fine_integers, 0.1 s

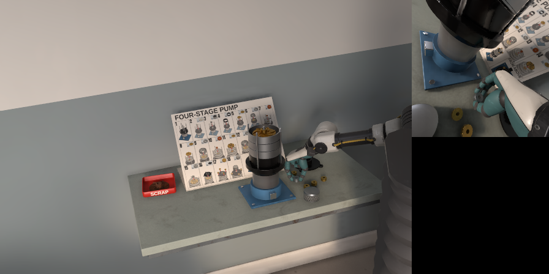R 411 -473 20, 0 0 -100, 97 -25 0, 16, tips 15 30 124, 24 60 126, 6 62 125, -10 40 63, -21 40 57. Base. Camera 247 947 880, 31 -85 -43, -95 -30 -9
41070,-47288,1962,24801,19282,6,1622,1486,3009,12404,2431,6018,12581,574,6244,12538,-954,3998,6288,-2082,3960,5664,0,0,0

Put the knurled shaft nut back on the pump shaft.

41041,-47296,3397,24807,19251,-24,138,1614,4388,12030,2235,5213,12280,544,5612,12217,-957,3997,6140,-2082,3960,5464,-5,-6,1
